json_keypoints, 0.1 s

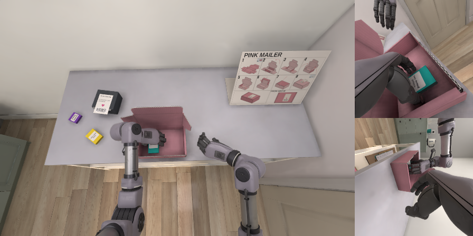R 372 -151 900, 77 7 -64, -5 100 4, 40, tips 15 19 124, 23 74 125, 5 74 125, -13 74 121, -34 75 109. L 387 115 801, 0 0 -100, -1 100 0, 69, tips 15 -4 124, 24 -88 125, 5 -89 125, -15 -89 122, -36 -85 110. Base. Camera 216 -2 1605, 36 -1 -93, -3 -100 0
{"right": {"points": [280.1, -158.8, 976.9, 373.8, -180.3, 899.1, 370.7, -120.8, 901.7], "thumb": [15.0, 19.5, 124.1], "index": [22.9, 74.0, 125.3], "middle": [5.0, 74.1, 125.3], "ring": [-13.2, 74.5, 121.4], "little": [-33.9, 74.7, 109.3]}, "left": {"points": [386.3, 114.6, 920.7, 386.5, 159.2, 800.7, 387.1, 70.1, 800.7], "thumb": [14.9, -4.4, 124.4], "index": [24.3, -88.2, 125.1], "middle": [5.0, -88.9, 124.9], "ring": [-14.5, -89.0, 121.7], "little": [-36.1, -85.3, 110.1]}, "base": [0.0, 0.0, 0.000]}

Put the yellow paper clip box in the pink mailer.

{"right": {"points": [280.0, -158.8, 976.7, 373.9, -180.1, 899.2, 370.6, -120.9, 901.7], "thumb": [15.1, 19.4, 124.1], "index": [23.4, 74.0, 125.3], "ring": [-12.7, 74.5, 121.3], "little": [-33.8, 74.5, 109.3]}, "left": {"points": [386.3, 115.5, 932.7, 386.5, 159.4, 812.4, 387.1, 69.7, 813.1], "thumb": [14.9, -4.1, 124.5], "index": [24.4, -88.4, 125.1], "middle": [5.0, -88.7, 124.9], "ring": [-14.5, -88.8, 121.6], "little": [-37.4, -88.8, 108.8]}, "base": [-0.1, 0.2, 0.000]}
